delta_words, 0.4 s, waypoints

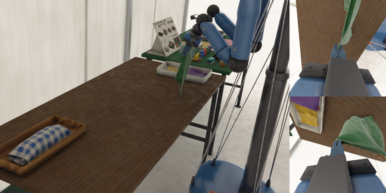R 348 521 2134, -39 91 15, 8 19 -98, 2. L 272 544 1929, -31 92 24, 87 38 -31, 5. Base. Camera 1632, 3 40 92, 100 -7 0

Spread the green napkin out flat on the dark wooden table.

R right 7 down 7 tipnear 3 cw 8 tipleft 1 close 2 L up 16 tipnear 5 tipleft 4 close 4 B500500500
